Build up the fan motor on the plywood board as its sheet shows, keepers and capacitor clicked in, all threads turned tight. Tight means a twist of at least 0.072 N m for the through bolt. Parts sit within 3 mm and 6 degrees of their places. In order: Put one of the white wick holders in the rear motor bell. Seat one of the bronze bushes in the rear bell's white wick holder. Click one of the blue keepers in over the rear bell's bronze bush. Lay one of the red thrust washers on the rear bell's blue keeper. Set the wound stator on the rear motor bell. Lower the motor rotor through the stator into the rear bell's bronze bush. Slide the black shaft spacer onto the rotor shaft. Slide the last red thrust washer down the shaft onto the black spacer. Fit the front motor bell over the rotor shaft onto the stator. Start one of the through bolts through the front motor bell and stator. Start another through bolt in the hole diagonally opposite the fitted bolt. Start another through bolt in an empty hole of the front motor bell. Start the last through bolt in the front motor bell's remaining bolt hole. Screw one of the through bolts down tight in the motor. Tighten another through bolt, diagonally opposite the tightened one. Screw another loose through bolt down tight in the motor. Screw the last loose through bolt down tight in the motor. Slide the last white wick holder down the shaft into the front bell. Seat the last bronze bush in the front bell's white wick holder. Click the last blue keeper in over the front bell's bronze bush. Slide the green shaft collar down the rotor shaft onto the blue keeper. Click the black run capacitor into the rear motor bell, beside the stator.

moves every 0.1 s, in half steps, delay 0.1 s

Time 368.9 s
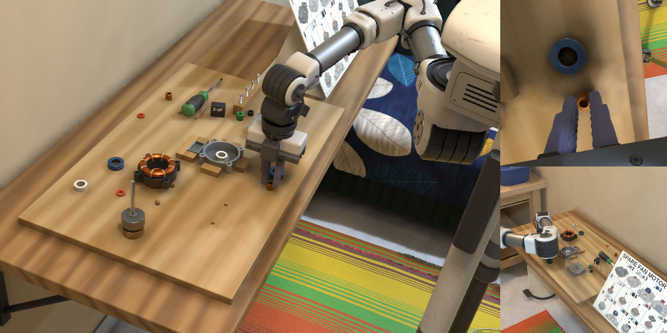C537 R531712525500600500593500464015e597636584

R455452538
R433458555
R420464565
R418478566
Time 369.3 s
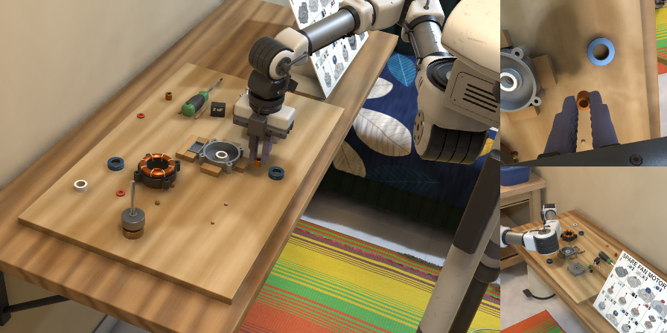C537 R522702532500600500593500464015e596632583

R427496558
R447516544
R468532528
R484538512
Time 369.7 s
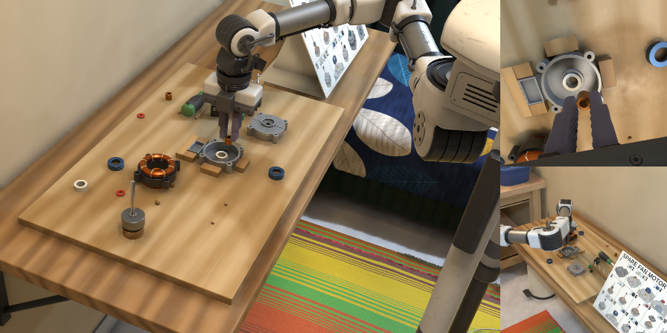C537 R507701544501600500593499464015e588633582

R493536504
R498522501
hold
R502502499
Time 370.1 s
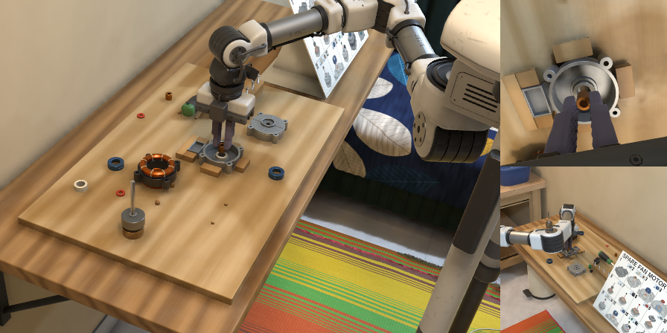C537 R504708546500600500593500464015e586637583

hold
hold
R500506500
R500512500
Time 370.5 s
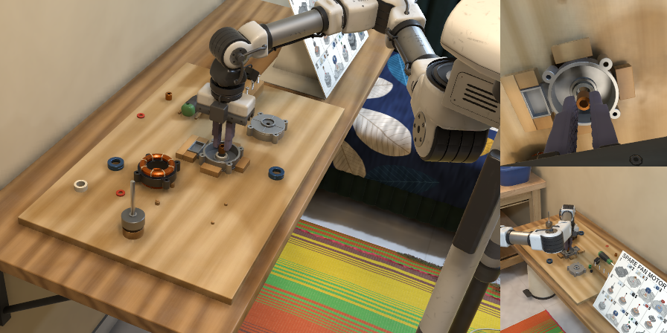C537 R504708545500600500593500464015e586637583

R500514500
R500512500
R501508502
hold
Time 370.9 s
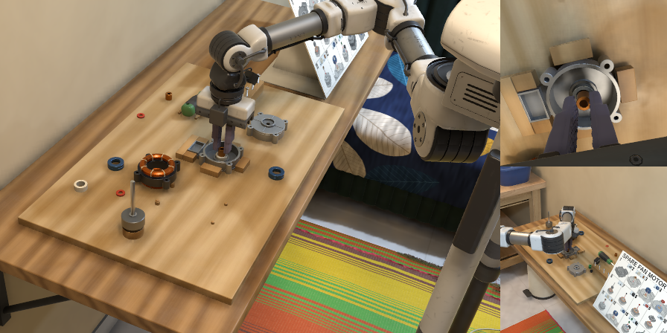C537 R504710545500600500593500464015e586638583

R498506501
hold
hold
R500502500
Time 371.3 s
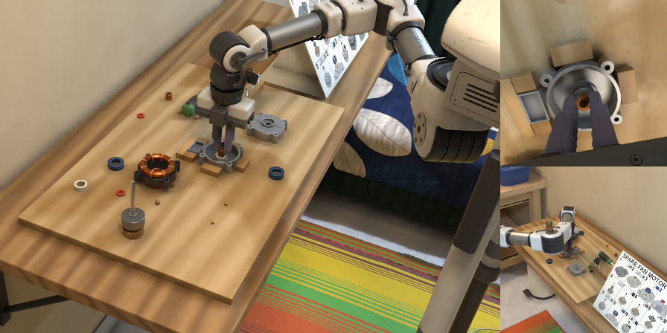C537 R504710546500600500593500464014e586638583

R500498500
hold
R499500503
R499502503
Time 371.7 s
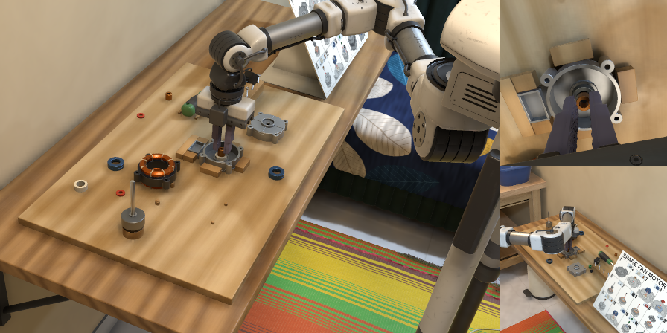C537 R504710546500600500593500464014e586638583

hold
R499502498
R501502497
R502502499
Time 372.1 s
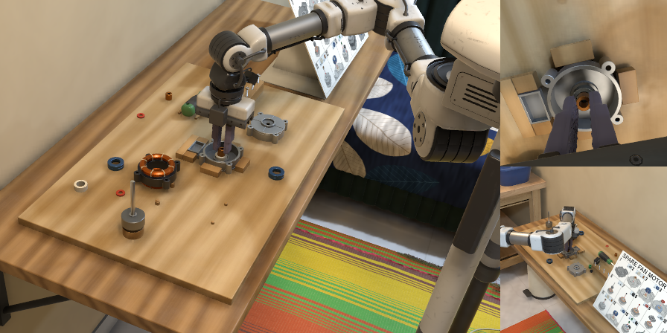C537 R504710546500600500593500464014e586638583

hold
R500504500
hold
hold
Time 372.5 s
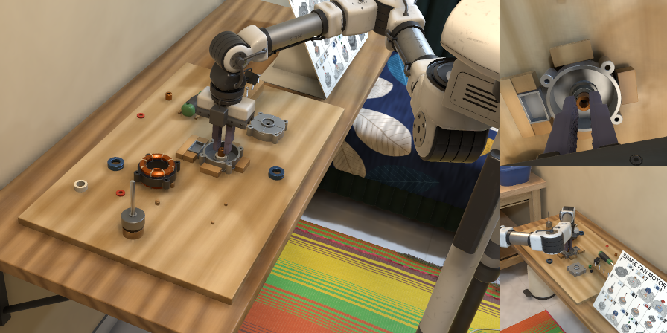C537 R504710546500600500593500464014e586638583

R498502501
R499498503
R499500503
hold
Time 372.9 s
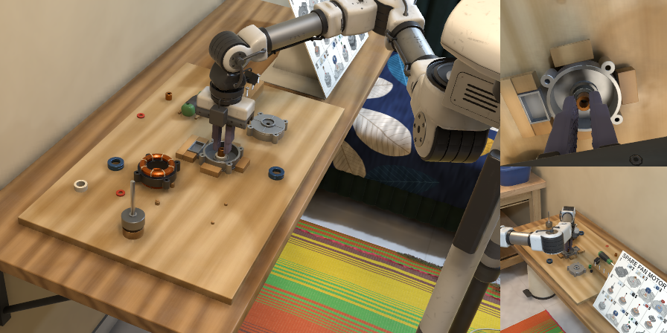C537 R504710546500600500593500464014e586638583

R500502500
hold
R499502498
hold
R500500500
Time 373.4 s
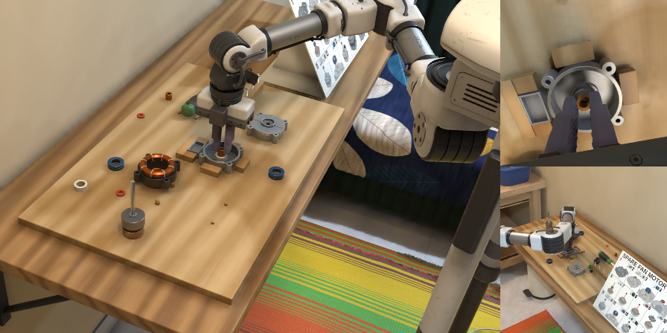C537 R504711546500600500593500464014e586638583

R501500502
hold
R500502500
hold
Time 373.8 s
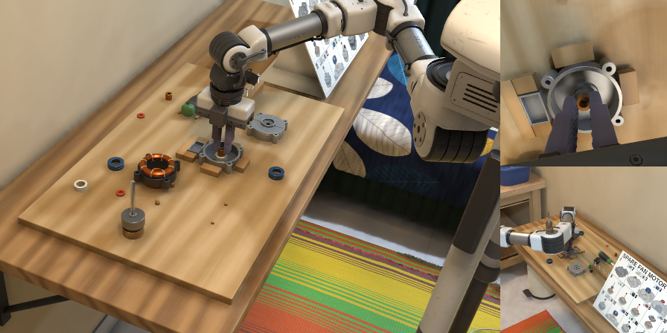C537 R504711546500600500593500464014e586638583

hold
hold
R500504500
R500508500
R500510500
